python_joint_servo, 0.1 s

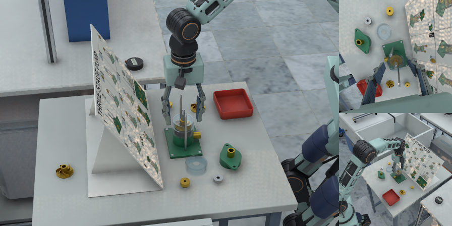R joints -8 35 21 90 -14 58 -71, 525 203 100, -1 -1 -100, 97 23 -1, 73. Torso joints 367. Base. Camera 462 1404 1059, 7 -78 -62, -100 -8 0
arm.servo_j([-0.137, 0.609, 0.361, 1.569, -0.244, 1.020, -1.232])
arm.gripper.move(0.073)
torso.move(0.367)
base.move(0.000, 0.000, 0.000)

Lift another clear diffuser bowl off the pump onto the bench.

arm.servo_j([-0.137, 0.619, 0.359, 1.585, -0.249, 0.989, -1.229])
